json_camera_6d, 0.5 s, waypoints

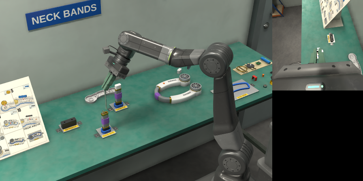R -128 -16 1654, -50 84 21, -50 -48 72, 5. Base. Camera 1974, 0 -82 -57
{"arm": {"position": [-0.128, -0.016, 1.654], "rotation": [-0.706, -0.257, -0.660, -0.498, -0.483, 0.720], "gripper": 0.005}, "base": [0.000, 0.000, 0.000]}

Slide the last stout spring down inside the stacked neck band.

{"arm": {"position": [-0.129, 0.034, 1.689], "rotation": [-0.700, -0.260, -0.665, -0.498, -0.490, 0.716], "gripper": 0.000}, "base": [0.000, 0.000, 0.000]}
